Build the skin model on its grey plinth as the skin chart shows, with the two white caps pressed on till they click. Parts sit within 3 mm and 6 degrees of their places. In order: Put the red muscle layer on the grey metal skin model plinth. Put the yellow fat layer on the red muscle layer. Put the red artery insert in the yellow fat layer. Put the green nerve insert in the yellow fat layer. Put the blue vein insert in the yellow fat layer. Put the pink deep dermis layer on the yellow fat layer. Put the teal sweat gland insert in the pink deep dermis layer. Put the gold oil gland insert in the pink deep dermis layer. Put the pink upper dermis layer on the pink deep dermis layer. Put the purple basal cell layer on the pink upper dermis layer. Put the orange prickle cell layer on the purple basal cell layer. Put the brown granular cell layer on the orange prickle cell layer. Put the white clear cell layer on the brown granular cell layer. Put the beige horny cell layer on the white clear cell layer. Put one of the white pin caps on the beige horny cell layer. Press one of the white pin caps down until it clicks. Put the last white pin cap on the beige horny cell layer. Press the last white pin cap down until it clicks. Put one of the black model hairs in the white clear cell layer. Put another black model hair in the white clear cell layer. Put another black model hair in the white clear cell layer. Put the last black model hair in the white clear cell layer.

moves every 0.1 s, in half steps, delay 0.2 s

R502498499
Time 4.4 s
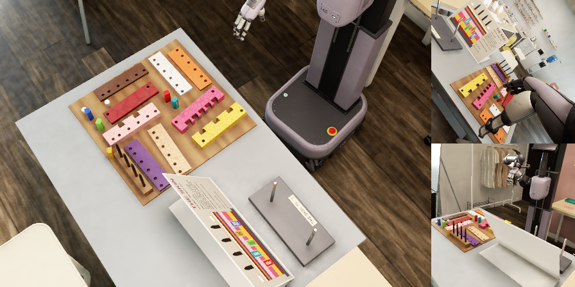C564 R522807503500600500430500429080t513490603i518589604m503590605r489590602e524772594

hold
R502498495498500501500
R499496489495498503500
R495494482490498507500
R492490477487498509500
R490486472483496511500
R489480465480494513500e504494500
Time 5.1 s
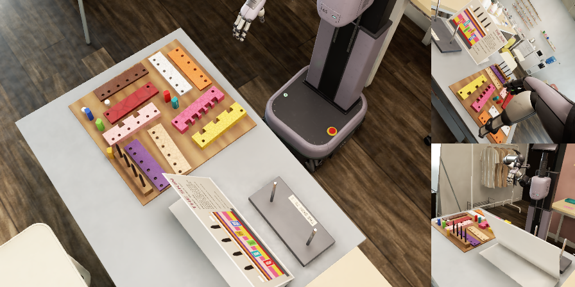C564 R522807501498600497430497429080t513490603i518589604m503590605r489590602e524773593

R488476459474490516500e507492501
R487470455472488519500e507492501
R490466451468484521500e507494501
R493460447466482522500e506494499
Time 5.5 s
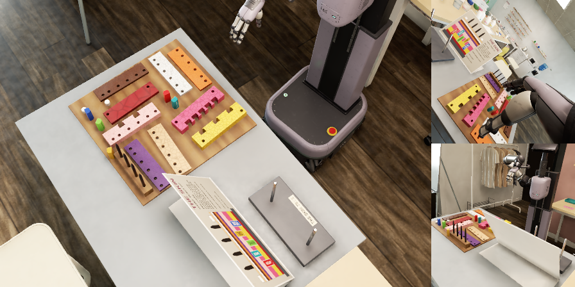C564 R519804495491599485433483428080t513490603i518589604m503590605r489590602e525772593

R501458445466478525500e506494499
R508454446465472528500e506494499
R518454448466466529500e507494501
R528454449468460530500e509494500
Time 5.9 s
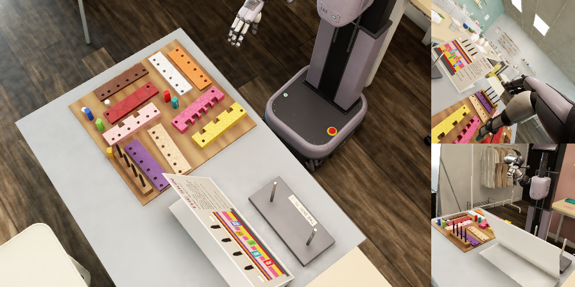C564 R517797486481592465445460427080t513490603i518589604m503590605r489590602e526771593

R539460455471454531500e509492500
R552468461476448533500e509492500
R564480471482442534500e509492500
R574494482489436535500e509492500
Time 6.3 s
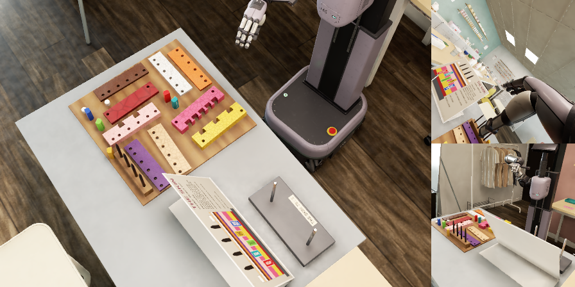C564 R520789476476579443472438427080t513490603i518589604m503590605r489590602e527769593

R582514493498432535500e509492500
R583536508510428536500e511490499
R581560525522428538500e511490499
R572582546534428539500e512490498
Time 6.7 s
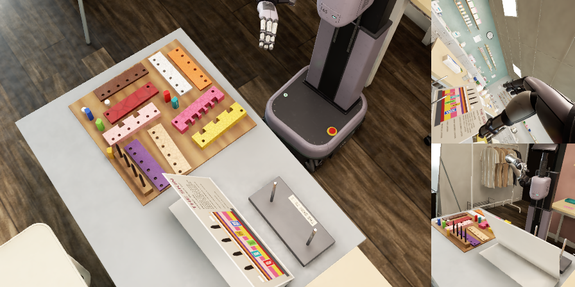C564 R533787471485569429513431429080t513490603i518589604m503590605r489590602e529768593

R558604567545430539500e513490500
R534618591559434539500e515490499
R506628614574440538500e515488499
R472632641588452535500e515488499
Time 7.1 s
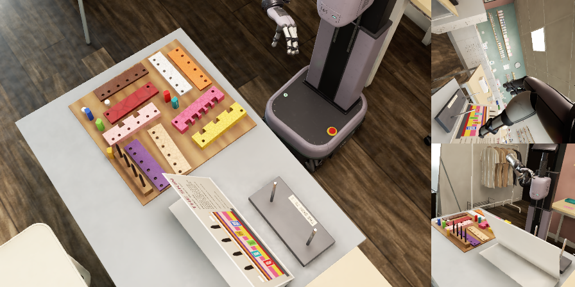C564 R546800479497579438558451435080t513490603i518589604m503590605r489590602e531766593

R437630669604472527500e514488497
R409620697620500509500e512492498
R400598706623536490500e508494498
R414572694616566471500e502498499
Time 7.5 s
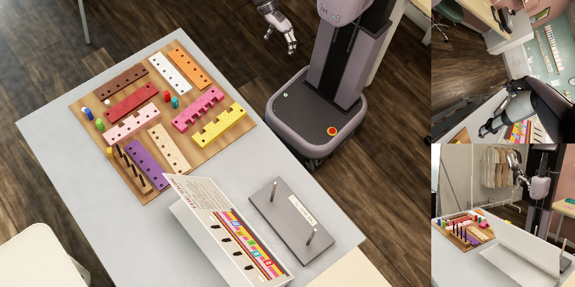C564 R543824503492598482583497445080t513490603i518589604m503590605r489590602e534764593

R440550669600588459500e497500499
R461534645589600454500e496504500
R475522628580604454500e496504502
R484510619577606453500e497504504
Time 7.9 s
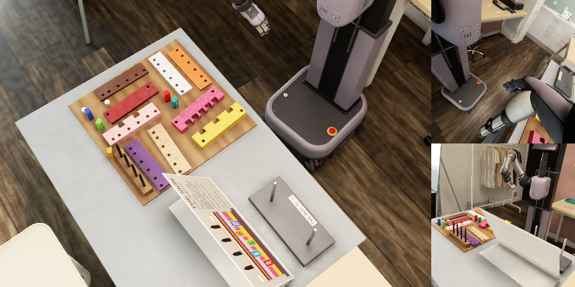C564 R528839540512586549566530431080t513490603i518589604m503590605r489590602e534764593

R489500612574604452500e497502506
R491490604572604451500e497502508
R492484597568602453500e499502507
R492478592565600452500
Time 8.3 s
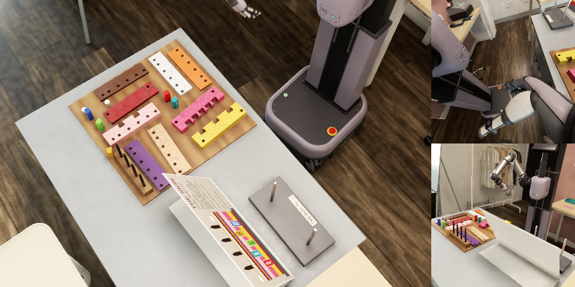C564 R526841563569546556529553420080t513490603i518589604m503590605r489590602e533765595

R494472587560596451500
R494468584555594451500
R494466580551592451500
R492468579547590453500
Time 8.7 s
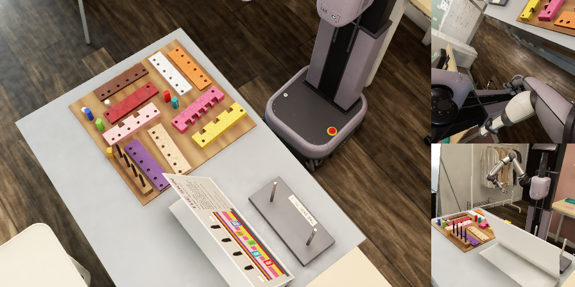C564 R526836579599505512504578438080t513490603i518589604m503590605r489590602e534765596

R485474580547590455500e498504513
R476488587548590462500
R466504599553590468500
R459522616561588475500
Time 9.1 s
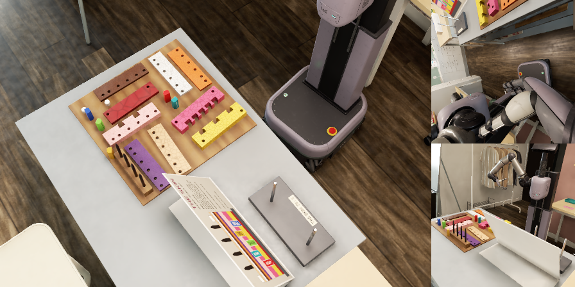C564 R524830591587481454501593463080t513490603i518589604m503590605r489590602e534765598

R457536638571586481500
R457544660582582484500
R464542681590578487500e454550515
R473530695595572487500e452556516
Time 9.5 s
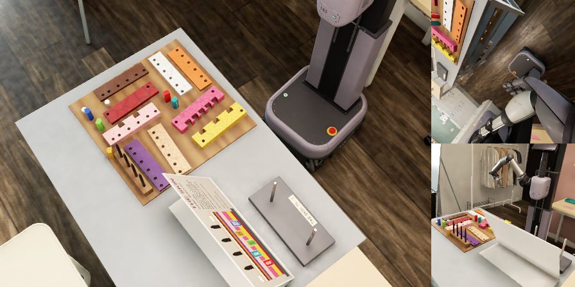C564 R515833610546495411506600497080t513490603i518589604m503590605r489590602e530769600

R483510701597566487500e455558517
R493490698598558489500e462554518
R502470689596550490500e466554520
R507456677592542490500e470554520
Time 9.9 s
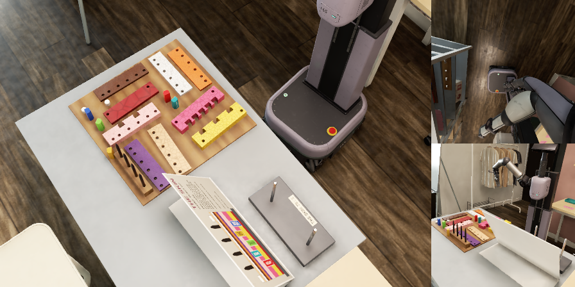C564 R509840639508538408522590538080t513490603i518589604m503590605r489590602e522778604

R514448664587536488500e475556525
R523450648581530487500e478556527
R534460629570524486500e484554529
R542472607558518485500e487550527
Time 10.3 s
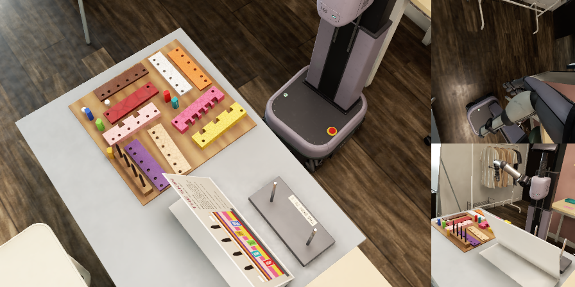C564 R509835677488585449547550573080t513490603i518589604m503590605r489590602e517787608

R546484584544514484500e492546527
R550494564533510485500e493540526
R547498550525508487500
R541498539519506490500
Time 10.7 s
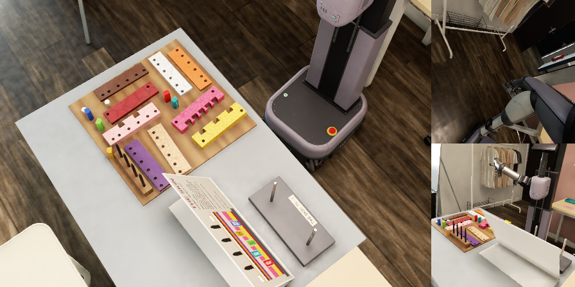C564 R515830697491598482559520578080t513490603i518589604m503590605r489590602e515796612

R532498526514506493500
R522498516509504495500
R513498507
hold
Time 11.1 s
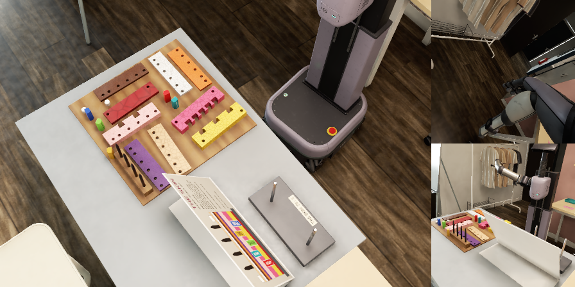C564 R524829708499600498564502577080t513490603i518589604m503590605r489590602e514800616

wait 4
R500498496
R502496495
hold
hold
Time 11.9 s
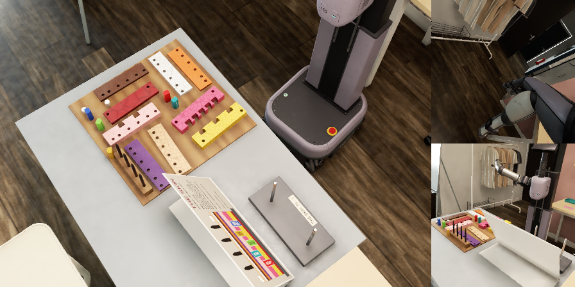C564 R525829709500600500565500576080t513490603i518589604m503590605r489590602e514800616

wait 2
B500500502
B501498507
B502496515
B503494523
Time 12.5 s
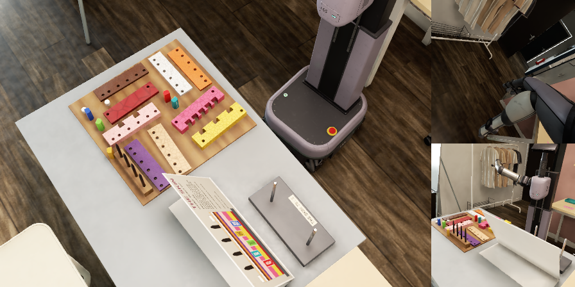C564 R525829709500600500565500576080t513490603i518589604m503590605r489590602e514800616

B504493530
B505491537
R500498496 B506489543
B507488550
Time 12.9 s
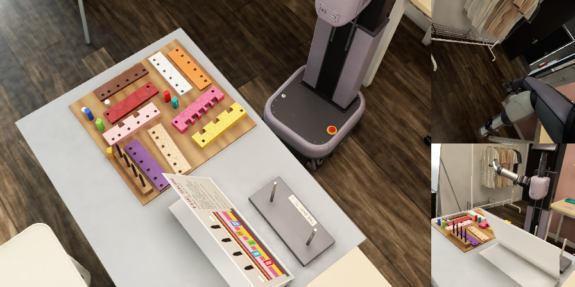C564 R514829704500600500560500580080t513490603i518589604m503590605r489590602e509800610

B508487556
B508485562
B509484567
B510483572
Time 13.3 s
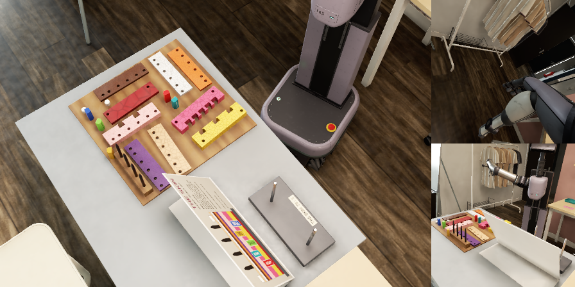C564 R490829689500600500548500588080t513490603i518589604m503590605r489590602e499800596

B511482575
B511481579
B511481582
B512480584
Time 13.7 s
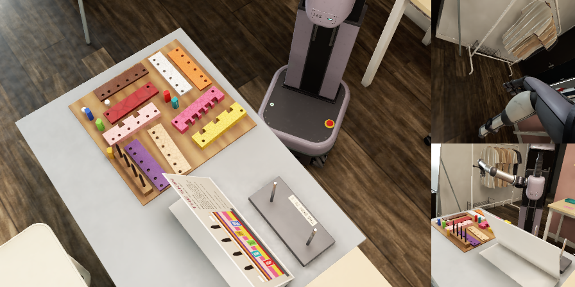C564 R460829662500600500528500596080t513490603i518589604m503590605r489590602e488800573

B512480584
B512480585
B512480586
B512480585
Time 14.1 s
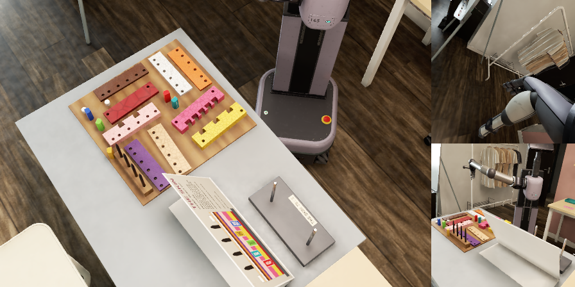C564 R436829629500600500507500600080t513490603i518589604m503590605r489590602e482800544

B512480584
B512480582
B511481579
B511482575
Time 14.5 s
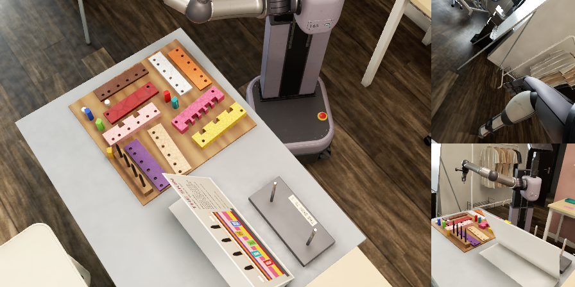C564 R416829578500600500479500598080t513490603i518589604m503590605r489590602e483800513

B510483572
B509484567
B508485562
B508486557
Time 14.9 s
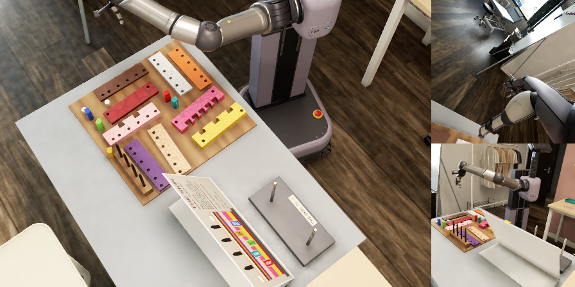C564 R410829535500600500457500591080t513490603i518589604m503590605r489590602e490800487

B507488551
B506490544
B505491537
R504498503500500500500 B504492530
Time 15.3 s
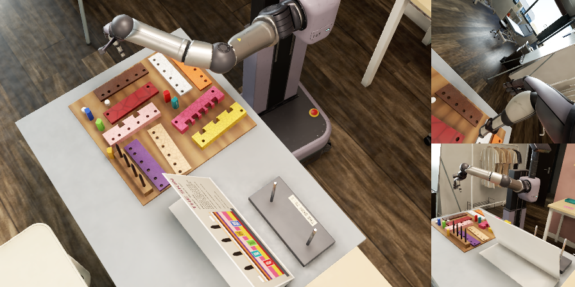C564 R412829502500600500443500582080t513490603i518589604m503590605r489590602e500800468

B503494523
B502496516
B501498508
hold
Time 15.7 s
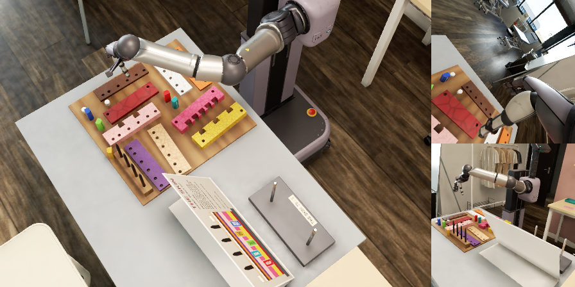C564 R416829484500600500435500576080t513490603i518589604m503590605r489590602e506800459

hold
R498530505t500505501i500495501m500495500r500495500
R497564508500502500500t500511501i500488501m500488500r500488500
R494600514t500510503i500494502m500495501r500494500
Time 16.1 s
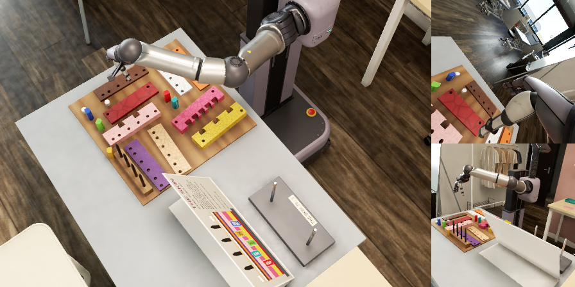C564 R417829482500600500434500575080t513490603i518589604m503590605r489590602e507800457

R493618517500504500500t500503500i500498500m500498500
R494630519t500502500i500499500m500499500r500497500
R495632516501504502500t500515500i500491500m500494499
R497632511t500499499i500500499m500498499r500498500
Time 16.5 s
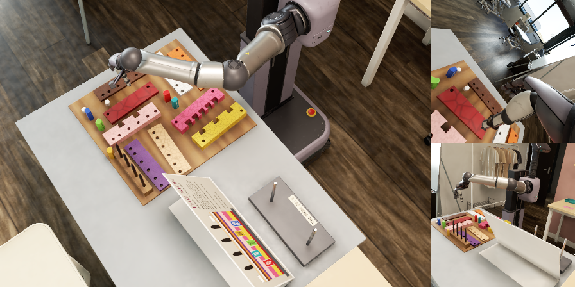C564 R416844484500600500435500576070t513499606i518581606m503582606r490582602e507804457

R498626505t500502500i500499500m500498500r500499500
R502606504t501514499i500492500m500494500
R503580501t500503500i500498500m500498500
R503544501498500501500t500509499i500494500m500496500
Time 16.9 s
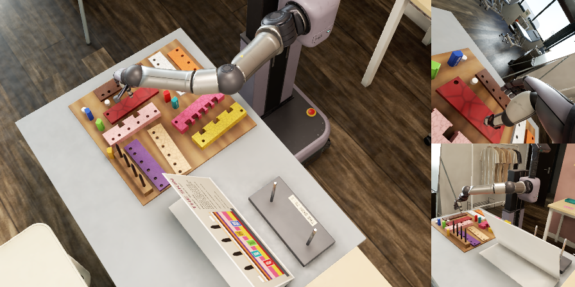C564 R415868486500600501436500577062t513503605i518578606m503579605r490579602e504809457

R502518499t499489499i500506499m500503500
hold
hold
R503498501
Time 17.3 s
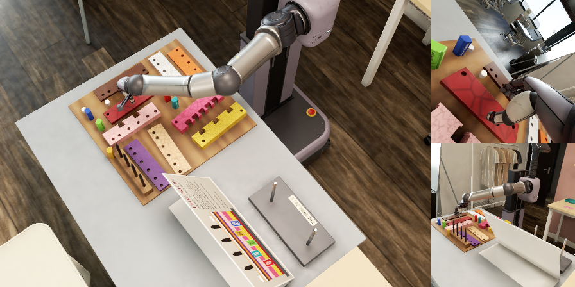C564 R415879486500600500436500577050t513511605i518572606m503575605r490578602e502812458

hold
hold
R504518498
R505540497
R504552500
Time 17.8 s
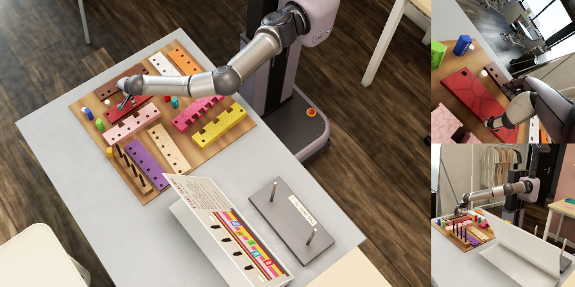C564 R415879486500600500436500577063t512502604i518578605m503578605r490578602e502812458

R503546501
R503528501
R503512501500498500500
hold
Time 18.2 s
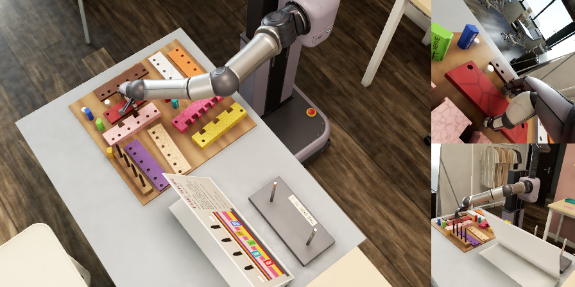C564 R415887486500600500436500577063t512502604i518578605m503578605r490578602e501815459

hold
hold
Rt501505500i500495500m500496500r500496500
Rt501506500i500489500m500489500r500489500
Ri500494500
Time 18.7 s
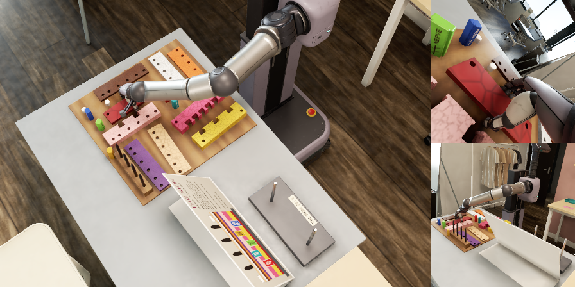C564 R415888486500600500436500577063t512502604i518578605m503578605r490578602e500815459

Rt500501500i500494500m500495500r500495500
Rt500507500i500497500m500501500
Rt501520498i500491499m500497499r500498500
Rt502532495i500485498m500494499r500497500
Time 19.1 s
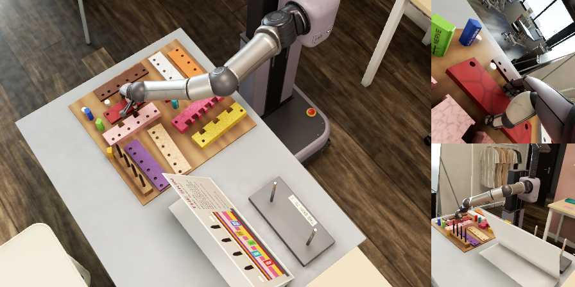C564 R415888486500600500436500577052t513504604i518570605m503570605r490569602e500815459

Rt502533493i500483497m500491498r500496499
Rt502534492i499481497m500490498r500495499
Rt501533492
Rt501531493
Rt501529495i500483498
Rt500526495i500485498m501492499r501496500
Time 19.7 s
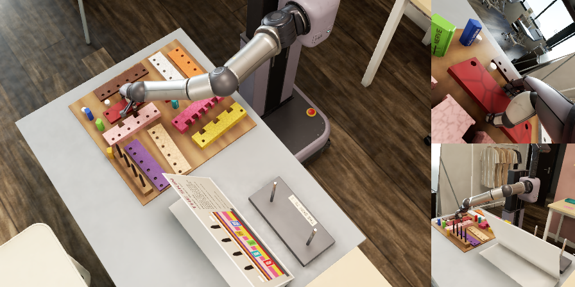C564 R415888486500600500436500577049t513508604i517570605m503570605r489570602e500815459

Rt500523496i500486498m501493499
Rt499519497i500488499m500494499r500497500
Rt499518498i500489499e496494505
Re491484509
Rt499520498i500488499e490478512
Rt500523497i500487499e488474515
Rt500526495i500485498m501493499e486476516
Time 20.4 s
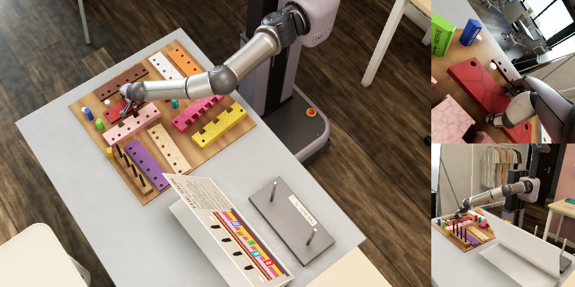C564 R415888486500600500436500577050t513507604i517569605m503570605r489570602e500814460

Rt501531494i500483498m501491499r501496500e487474518
Re485476519
Re487480518
Rt501529495e488478520
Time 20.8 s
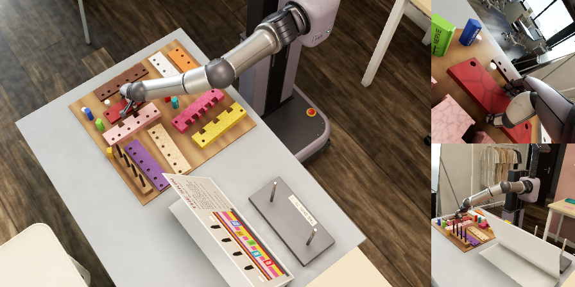C564 R415888486500600500436500577049t513507604i518569605m503570605r489570602e498809462

Rt501527495i499485498m500492499e488480520
R503478501t500526496m500493499
R503450501t500525496i500486498
R506414499t500524496i500487498
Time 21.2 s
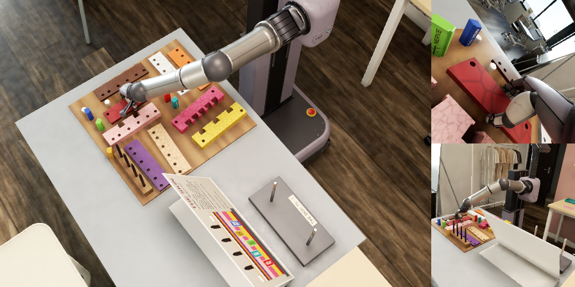C564 R415888486500600500436500576049t513507605i518569605m504569605r490570602e496805466

R514386497r500497499
R526372493t500523497
R537370489m500494499
R554380483r500497500
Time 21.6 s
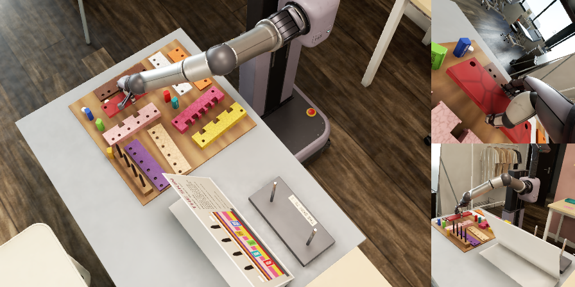C564 R416873486500600500436500576049t513507605i518569605m503570605r490570602e499797466

R570390479502498499500
R584410474502488499500t501524496m500493499
R592428472500474500500t502529495i499485498m500492499r500496500e596424511
R601448469500464500500t502530494i499484498m500492498
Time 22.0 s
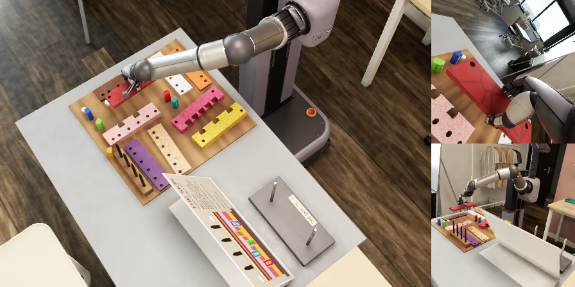C564 R425853483500600500435500576050t512507605i518569605m503570605r490570602e511783465

R614462467500460500500
R623474463502462499500
R627482458501466497500t501528495i500484498
R625488455501468497500
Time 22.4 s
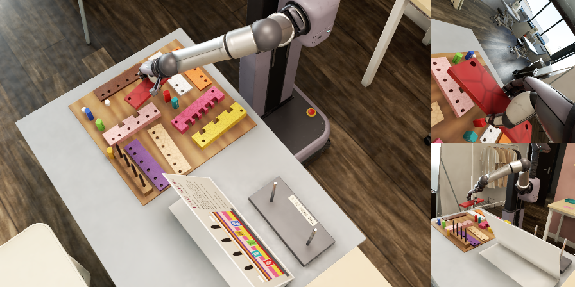C564 R443844477499600500420499561049t513508604i517569605m503570605r489570602e529770467

R623490451499468498500t501525496i500485498
R622490448500468500500t500524496i500486498m501493499
R621490443500470500500t500523496
R619490438499470498500t500523497i500487499
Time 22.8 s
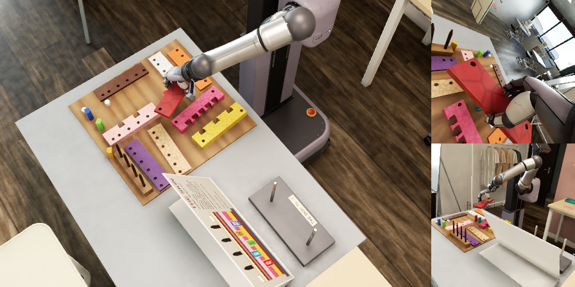C564 R463842470500600500411500545049t513507605i517569605m503570605r489570602e551765471

R615490431499468498500t500522497m500494499r500497500
R612490425499468498500
R609490423499468498500
R607490419499468498500t500524496i500487498m500493499
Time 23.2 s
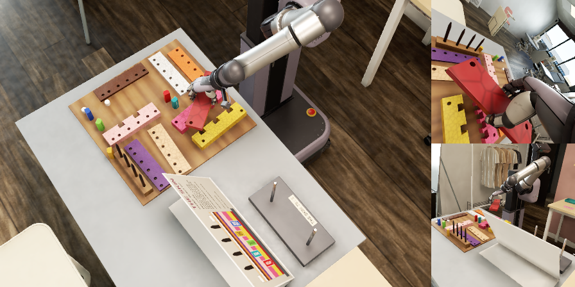C564 R486841457499600500403499525050t513507605i518569605m504570605r489570602e570765479

R604488414499468498500e540506538
R599488410501468497500t501526496i500486498e518494534
R597488406501468497500e498486526
R594488403499468498500e496490514
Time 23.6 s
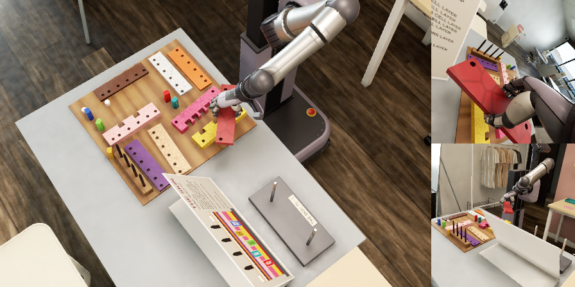C564 R504839443499600500400499505049t512507604i518569605m503570605r489570602e582767486

R590488401497468499500e499500498
R588490397499468498500
R585490395499468498500
R582490394499468498500
